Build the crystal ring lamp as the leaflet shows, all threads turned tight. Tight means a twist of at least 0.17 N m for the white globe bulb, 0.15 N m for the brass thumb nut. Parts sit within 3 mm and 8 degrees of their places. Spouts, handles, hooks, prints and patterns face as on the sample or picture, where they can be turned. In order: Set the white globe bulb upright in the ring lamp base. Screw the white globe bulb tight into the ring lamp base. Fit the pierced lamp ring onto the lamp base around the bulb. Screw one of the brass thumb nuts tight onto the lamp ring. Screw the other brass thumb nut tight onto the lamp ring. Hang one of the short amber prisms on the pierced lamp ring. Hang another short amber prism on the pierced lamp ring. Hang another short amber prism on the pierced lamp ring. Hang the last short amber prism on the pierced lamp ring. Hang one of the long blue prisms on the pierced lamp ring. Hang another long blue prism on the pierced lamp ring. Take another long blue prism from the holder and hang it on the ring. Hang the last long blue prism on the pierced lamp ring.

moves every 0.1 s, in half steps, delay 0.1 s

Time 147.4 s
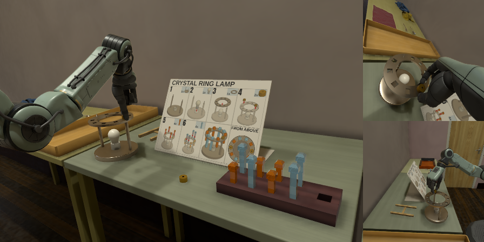C517 R443561480500600500486500599013t511533648i529578649m509554584r487550575e412538383

Rt499509499i501492499
Rt506510499i496490498
Rt508510499i494490498
Rt509506500i495493498
Rt509505500i495494498
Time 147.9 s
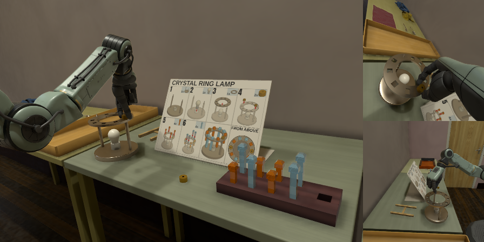C517 R443561480500600500486500599000t505543648i535567649m509554584r487550575e412538383

Rt510505499i495494497
Rt511506498i495495497
Rt511506498i494494497
Rt512507497i494494497
Rt511508497i494493497
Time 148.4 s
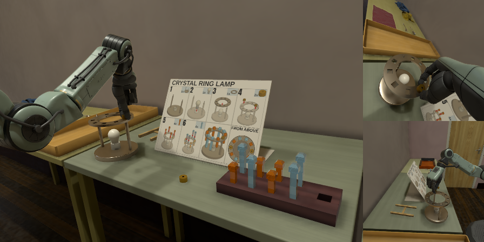C517 R443561480500600500486500599005t510539649i530572650m509554584r487550575e412538383

Rt510509497i495492497
hold
Rt504499500i498502500
Rt502496500i499505500
Ri500505500
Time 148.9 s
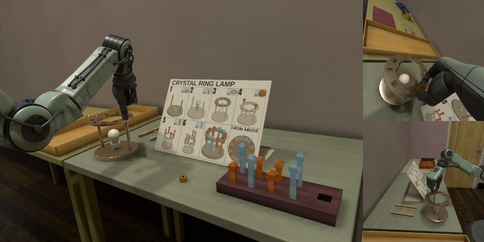C517 R443561480500600500486500599009t518535649i522574649m509554584r487550575e412538383

Rt495498500i505503500
Rt489502500i511499500
Rt485507500i515494500
Rt487509500i512492500
Rt495509499i504492499
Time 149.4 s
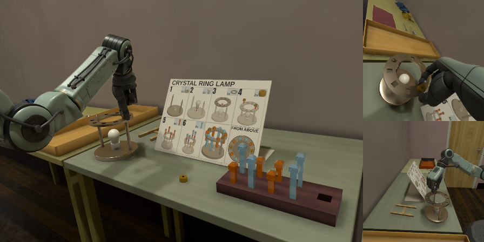C517 R443561480500600500486500599011t508535649i532576649m509554584r487550575e412538383

Rt504510499i497491498
Rt509510499i494490498
Rt509506500
Rt509505500i496494498
Rt509505499i495494497
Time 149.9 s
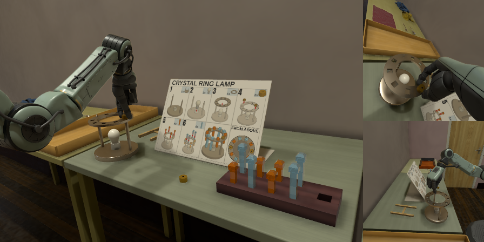C517 R443561480500600500486500599000t504543648i535568649m509554584r487550575e412538383

Rt510505498i494495497
Rt511506498i494495497
Rt512507498i494494497
Rt511508497i494493497
Rt511509497i495492497
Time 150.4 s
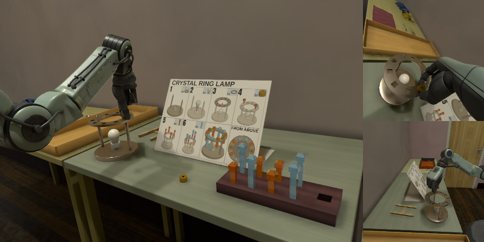C517 R443561480500600500486500599005t511538649i529572649m509554584r487550575e412538383

Ri496492497
Rt505500500i497501500
Rt503497500i498504500
Rt502496499i499505500
Rt498497500i503504500
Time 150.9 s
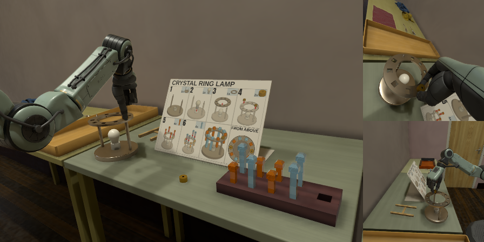C517 R443561480500600500486500599011t519535649i521575649m509554584r487550575e412538383

Rt491500500i509500500
Rt486505500i514496500
Rt485509500i513492500
Rt492509500i508492500
Rt500509499i500491499
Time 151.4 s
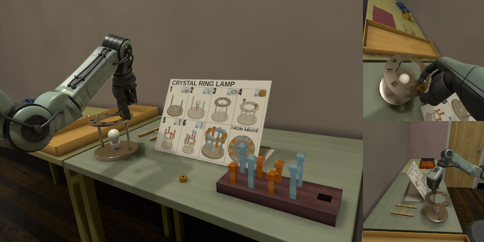C517 R443561480500600500486500599009t505536648i535574649m509554584r487550575e412538383

Rt507510499i495490498
Rt509510499i494490497
R500500500t509506500i495494498
Rt509505500
Rt510505499i495495498
